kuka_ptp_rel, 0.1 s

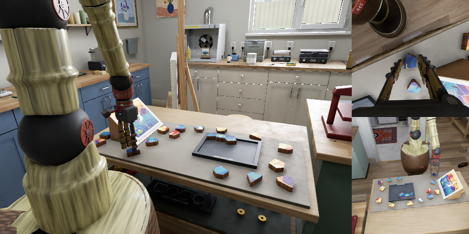R joints -2 3 40 110 0 27 43, 455 17 906, 0 0 -100, 65 76 0, 48. Torso joints 244. Base. Camera -326 -277 1359, 92 11 -38, 11 -99 -3

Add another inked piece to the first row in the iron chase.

PTP_REL {A1 0.03, A2 0.09, A3 0.16, A4 0.00, A5 -0.01, A6 -0.26, A7 -0.02}
